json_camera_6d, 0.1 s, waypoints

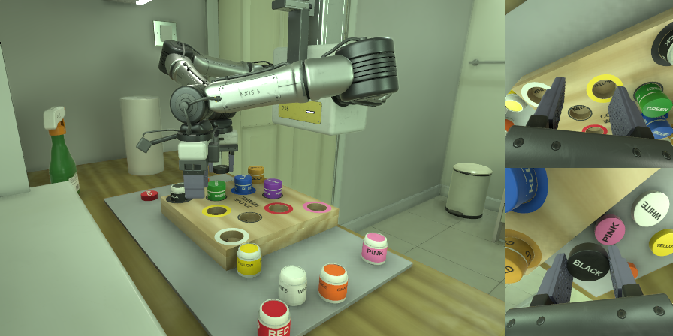R -90 -4 949, 0 96 29, -99 3 -11, 45. L -117 39 696, -1 96 29, -3 -29 96, 55. Base. Camera 366, 1 -96 -29
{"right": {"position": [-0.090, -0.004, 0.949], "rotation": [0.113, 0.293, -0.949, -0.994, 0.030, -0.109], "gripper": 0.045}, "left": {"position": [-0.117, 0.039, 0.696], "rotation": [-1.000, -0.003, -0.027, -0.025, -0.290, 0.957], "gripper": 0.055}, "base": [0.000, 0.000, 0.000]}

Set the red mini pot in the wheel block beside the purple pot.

{"right": {"position": [-0.120, 0.004, 0.889], "rotation": [0.079, 0.294, -0.952, -0.997, 0.011, -0.079], "gripper": 0.036}, "left": {"position": [-0.067, 0.079, 0.604], "rotation": [-0.998, 0.007, -0.061, -0.060, -0.290, 0.955], "gripper": 0.055}, "base": [0.000, 0.000, 0.000]}
